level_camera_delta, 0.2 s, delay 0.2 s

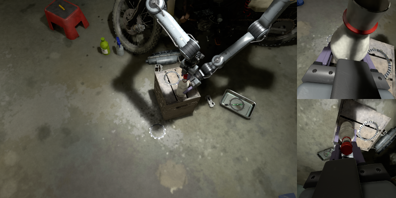R 232 1081 697, -1 100 0, -72 0 69, 33. L 230 1234 698, -74 57 -35, -42 0 91, 69. Base. Camera 1613, 0 90 45, 100 0 0

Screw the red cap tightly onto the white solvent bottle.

R500504501500500500467 L500500500500500500491 B500500500
